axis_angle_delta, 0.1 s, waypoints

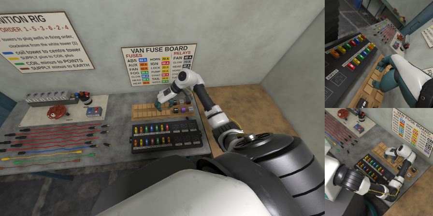R 428 -220 121, 0 0 -100, 21 98 0, 34, tips 15 22 124, 24 71 125, 6 72 125, -10 40 66, -22 39 59. Base. Head -25 55. Camera 57 -32 720, 52 -24 -82, -42 -91 0

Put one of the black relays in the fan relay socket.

position: 0.1 -0.2 -0.1; rotation: 0.99 -0.12 0.04 0.1; gripper: 3.4; thumb: 0.0 0.0 0.0; index: 0.0 0.0 0.0; middle: 0.0 0.1 0.0; ring: 0.0 0.0 0.0; little: 0.1 0.0 -0.1
base: 1.5 -3.1 -7.3
head: -0.2 -0.2
